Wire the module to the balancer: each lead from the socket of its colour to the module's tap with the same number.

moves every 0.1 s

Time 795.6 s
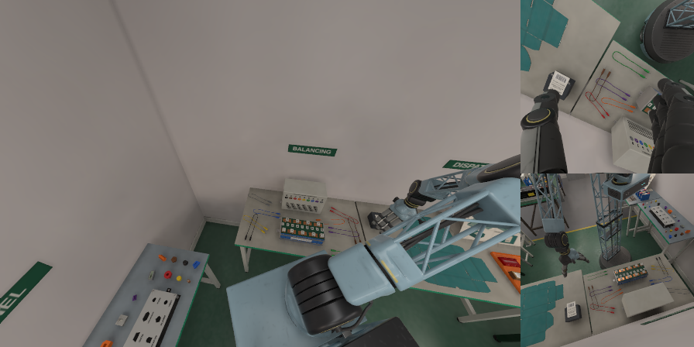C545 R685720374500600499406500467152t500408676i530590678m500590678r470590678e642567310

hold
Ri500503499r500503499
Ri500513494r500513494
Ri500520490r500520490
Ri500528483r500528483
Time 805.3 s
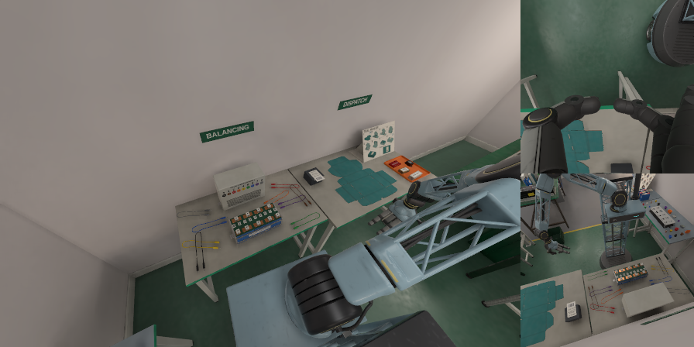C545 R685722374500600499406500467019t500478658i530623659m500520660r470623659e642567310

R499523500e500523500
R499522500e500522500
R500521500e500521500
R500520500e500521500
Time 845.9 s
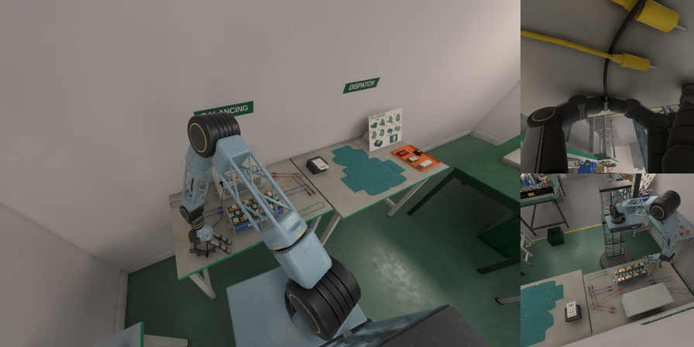C545 R432735339516591461598491520005t500483658i530618663m500511660r470613666e468568359

R501490499
R501478500500500501500t500509496i500496503m500486492r500497502
R502466502501500501500t500509495i500495503m500485491r500495504
R504453504502499502500i500493505r500493504e523460485
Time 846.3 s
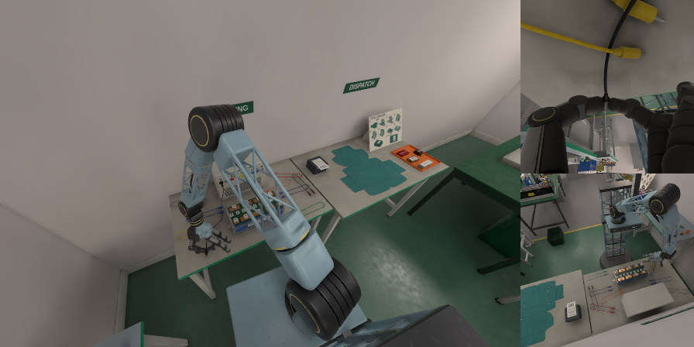C545 R432726339515591462598492520005t500483658i530612667m500511660r470609669e471561356

R506445505503498503500i500492505r500492505e529454481
R507439507503498503500t500510495i500492505m500484490r500492505e534450476
R508437507504498504500t500511494i500493504m500482489r500492504e536450471
R509436507504497504500t500512493i500495503m500481488r500495502e539451469
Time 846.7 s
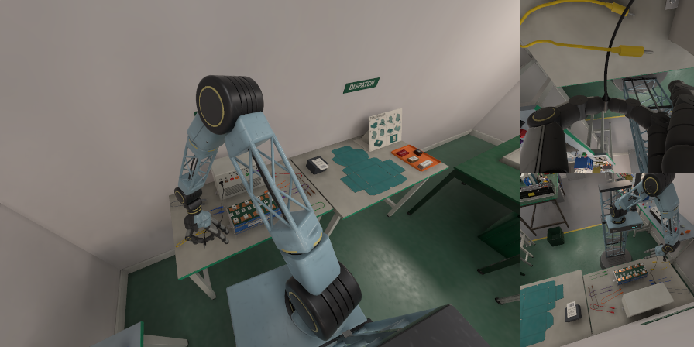C545 R435701342511594468597496522004t500483658i530603672m500511661r470599674e484541347

R511436508505495506500r500499500e542453467
R512437510505494507500t500513493i500499500m500480487r500503498
R513440511505493508500i500501499m500479486r500504498
R514442513506491510500t500514492r500504498
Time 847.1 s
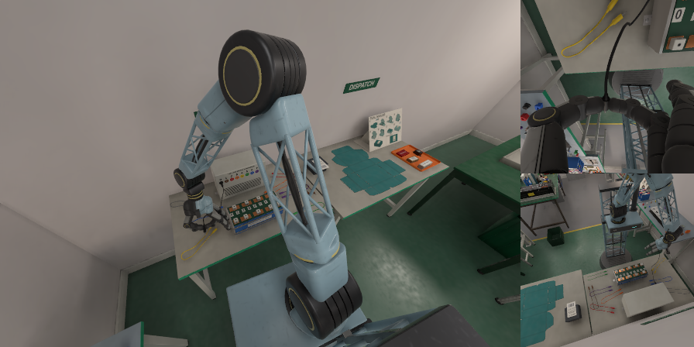C545 R440677346504597476595504531004t500483658i530602673m500511661r470601673e502523332

R516444513506489512500m500478485
R518448514507488513500
R518456514507488514500t500515491m500476484r500500501
R516464514508487515500i500499500m500476483r500499501
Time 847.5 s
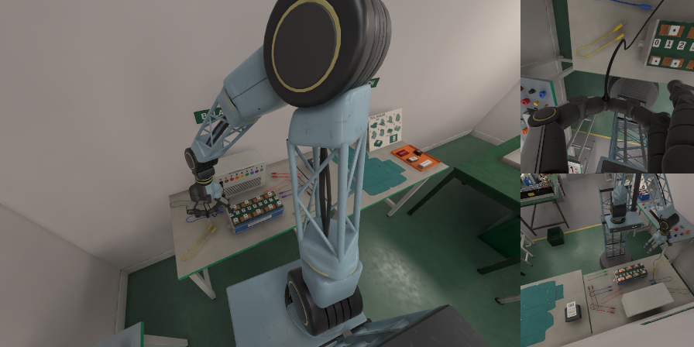C545 R446657351488598486586518547004t500483658i530603672m500511661r470603672e520510314

R516472514508487515500
R515479513507487514500t500516490i500498501m500474482r500498501
R514486511506487514500
R513489511507488513500t500517489i500498501m500473481r500498501
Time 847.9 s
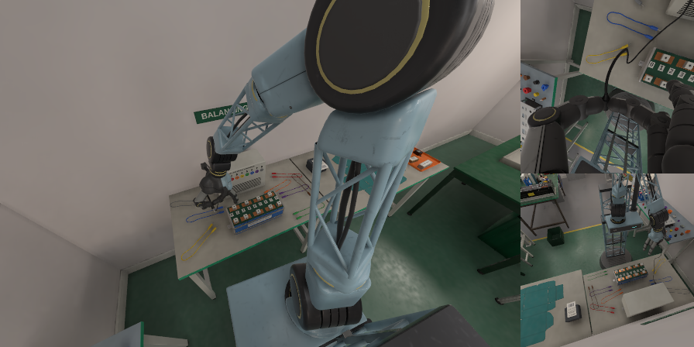C545 R452649356470595491571528564004t500483658i530601673m500511661r470601673e530506300

R513493510507489513500
R513498509508489512500t500518488i500498501m500472479r500497501
R511503509507489512500
R511504509508489512500i500497502m500471478r500497501
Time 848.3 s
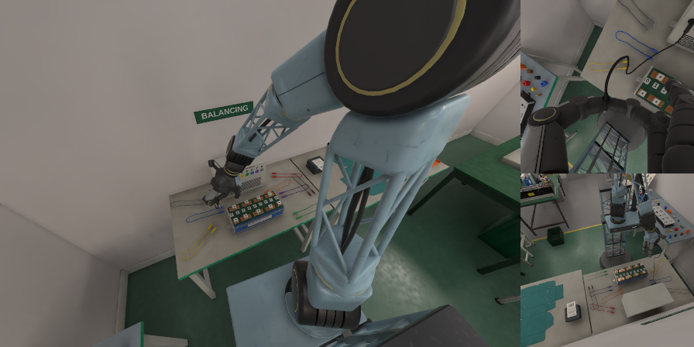C545 R456648360455589495555532577004t500483659i530599674m500511661r470598675e533505296

R511506508508490512500
R511509508508490512500t500519487i500497501m500470477r500498501
R510512507508491512500
R510513508508491511500
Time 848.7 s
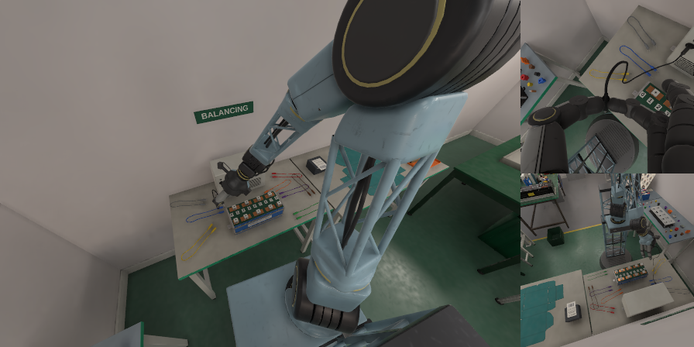C545 R459652363441581498539531587004t500483659i530595676m500511661r470596675e537506301

R510514506508491511500
R509517507508491511500
R510521507509492511500
R509521507509492511500i500499501r500499501
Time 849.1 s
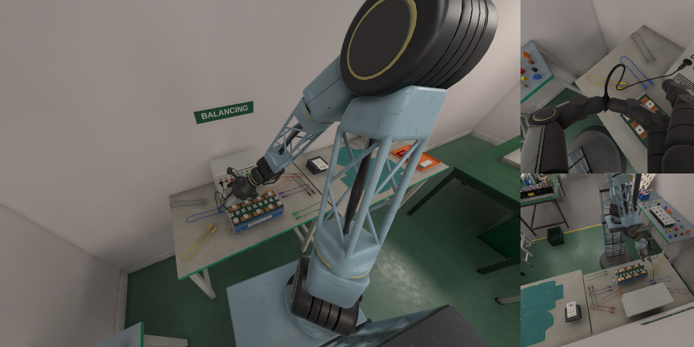C545 R463659366430571499524525594004t500483659i530595675m500511661r470596676e546510316

R509523505509492512500
R508526505509493512500e530529553
R508530506509494511500e523532554
R507531506510493511500e515534553
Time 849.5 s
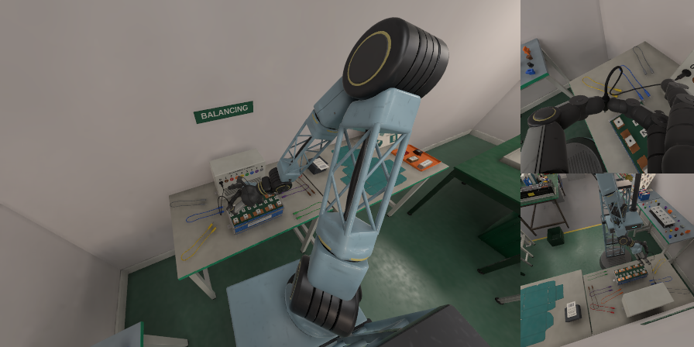C545 R465669368419559500511516598004t500483659i530595676m500511661r470595676e557521337

R507534505510493511500e510539555
R508537506509494510500e504543555
R507539505509495510500e499546555
R505538504507496508500e501546549
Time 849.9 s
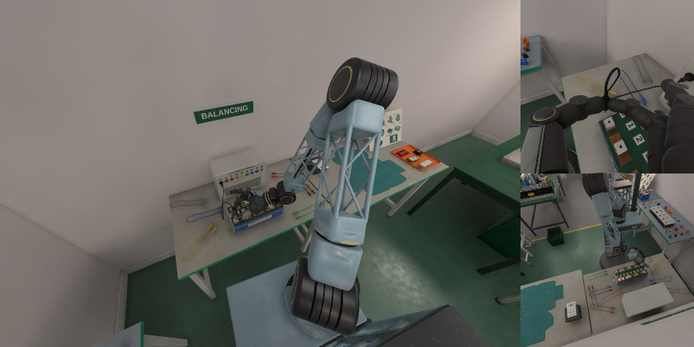C545 R468683370411546500501504600004t500483659i530594676m500511661r470595677e560538359

R504535502505497505500e506545539
R503526502503498503500e507532526
R501516500e504519515
R500508500m500471478r500499500
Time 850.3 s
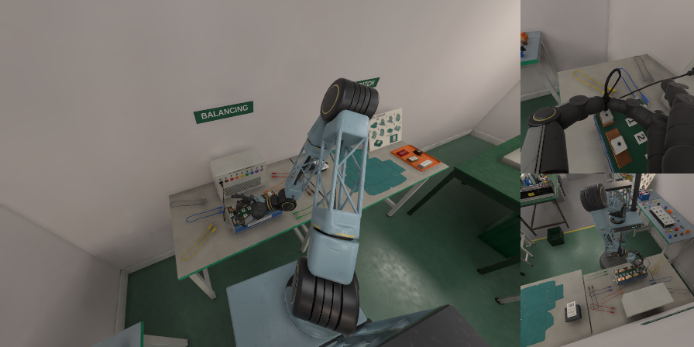C545 R469693371409542499499500600004t500483659i530594676m500511661r470595677e562552371

Rt500515490i500497501m500475482r500497501
Rt500512493i500494502m500480487r500495502
Rt500509494i500496502m500484490
Ri500499500r500499500
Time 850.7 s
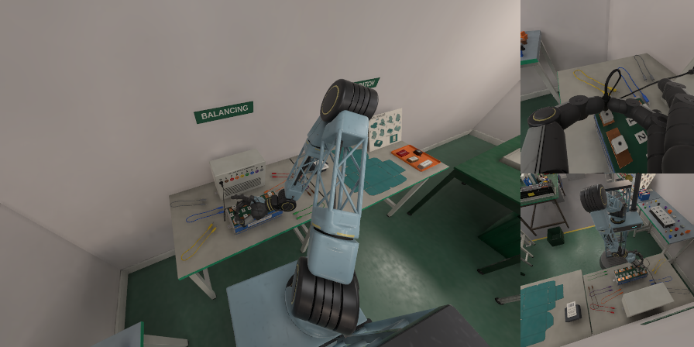C545 R469693371409542499499500600004t500483658i530590678m500511661r470591678e562553372

Ri500503499r500502499
R499501500
R498506502501500501500
R497510503501500502500i500502499r500502499
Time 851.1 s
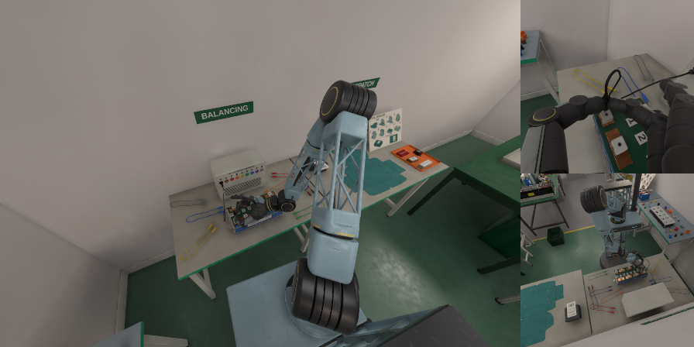C545 R468694372409542499499499600004t500483658i530593677m500511661r470592677e562554373

R497513503501500502500
R498513501
R499510500501500501500
R500507500
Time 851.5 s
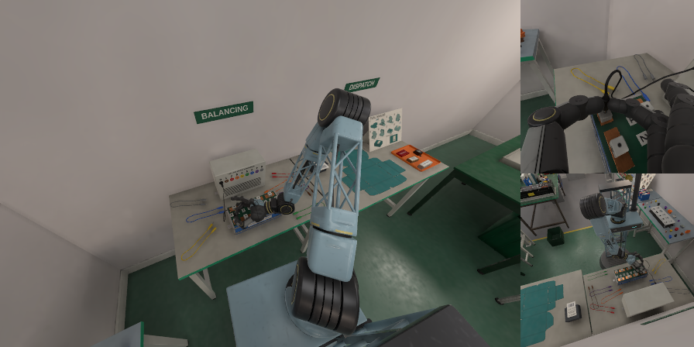C545 R468699372408540500499498600004t500483658i530594676m500511661r470594676e563561377

hold
Rt500510494m500483489r500501500
Rt500512493m500480487
Rt500514491m500477484
Rt500517490m500474481
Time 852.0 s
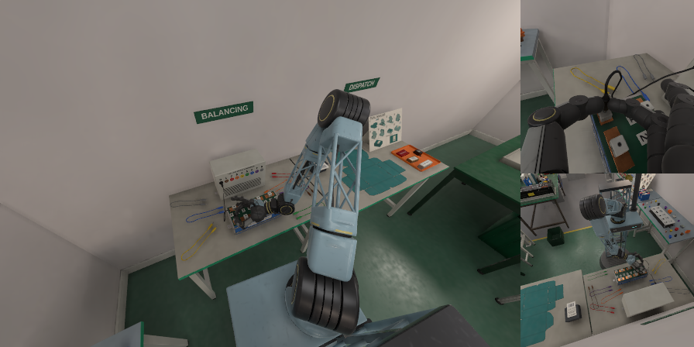C545 R468699372408540500499498600004t500483658i530594676m500511661r470595676e563561378

R500503500t500518488m500471478
R500505500t500519487m500470476
R499508500
R499508500
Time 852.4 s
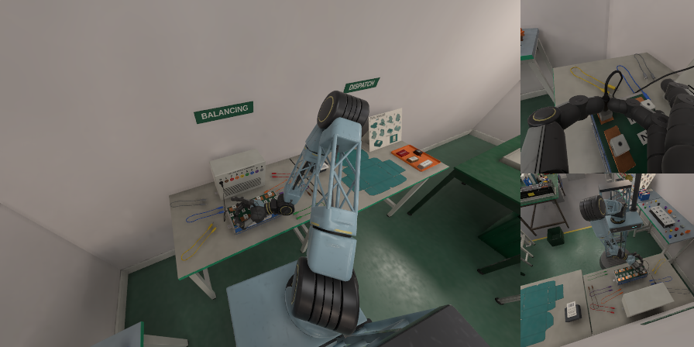C545 R467701372408539500499498600004t500483658i530594676m500511661r470595676e564563379

R499509500
R499509500
R499507500
hold
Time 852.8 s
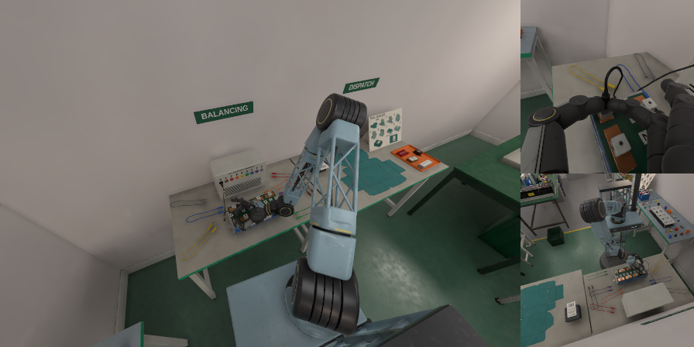C545 R467703372408539501499496600004t500483659i530594676m500510661r470595676e564565380

Rm500470478
hold
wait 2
R499502500t500516490m500475483
R499501500t500506496m500490494
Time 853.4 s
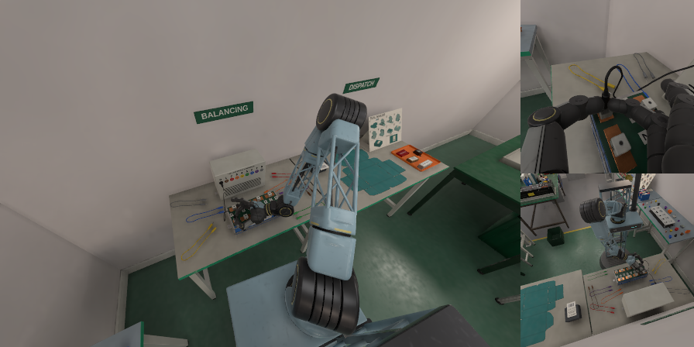C545 R467703372408540501499496600004t500483659i530594676m500510661r470595676e564565380

R499500500t500499500m500499500
Rm500501500
R499501500t500499500
R499501500t500498500m500502500
